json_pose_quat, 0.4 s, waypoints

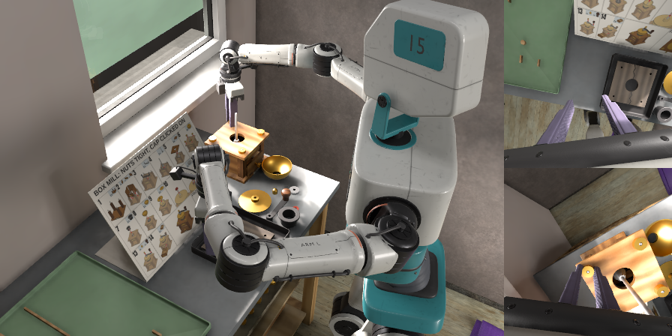R 572 -454 126, 1 0 -100, -56 83 -1, 24. L 449 140 197, 0 0 -100, 5 -100 0, 61. Base. Camera 140 1009 1215, 18 -74 -65, -97 -24 0
{"right": {"position": [0.572, -0.454, 0.126], "rotation": [0.002, -0.293, 0.956, -0.002], "gripper": 0.024}, "left": {"position": [0.449, 0.140, 0.197], "rotation": [0.001, 1.000, 0.027, -0.001], "gripper": 0.061}, "base": [0.000, 0.000, 0.000]}

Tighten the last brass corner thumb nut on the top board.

{"right": {"position": [0.572, -0.452, 0.125], "rotation": [-0.001, -0.266, 0.964, 0.001], "gripper": 0.000}, "left": {"position": [0.450, 0.139, 0.197]}}
